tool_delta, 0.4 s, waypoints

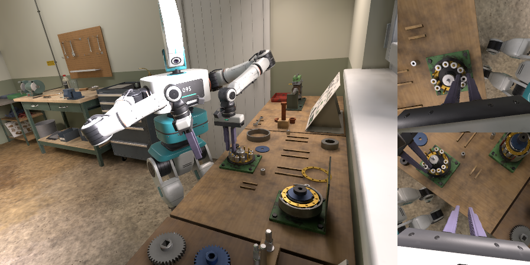R -51 415 831, 24 97 0, -1 0 -100, 27. L 96 491 1004, 0 100 0, -86 0 51, 19. Base. Camera 1363, -4 36 93, 99 12 0

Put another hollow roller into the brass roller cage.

R500500500 L500500515500500500515 B500500500
